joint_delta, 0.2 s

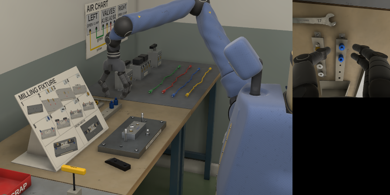R joints 150 30 -135 106 -70 47 -20, 695 -234 77, -3 1 -100, -99 14 3, 63, tips 0 -43 176, 15 42 178, -15 42 178. Torso joints 306. Base. Camera 134 1724 766, 19 -92 -33, -98 -21 2

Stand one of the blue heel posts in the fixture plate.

R497501501504502493504501t500500500i500501500m500500500 B500500500
